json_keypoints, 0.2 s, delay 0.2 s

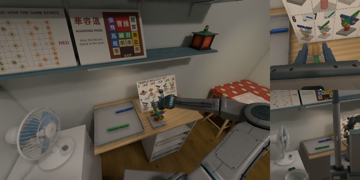R 600 22 153, 62 24 -75, 36 -93 0, 38. Base. Camera 10 155 746, 80 5 -60, 6 -100 0
{"arm": {"points": [525.4, -6.7, 242.3, 589.3, 49.2, 152.7, 610.4, -5.0, 152.8]}, "base": [0.0, 0.0, 0.000]}

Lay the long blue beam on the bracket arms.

{"arm": {"points": [537.4, 36.3, 286.6, 597.6, 78.0, 187.7, 609.4, 25.1, 187.5]}}
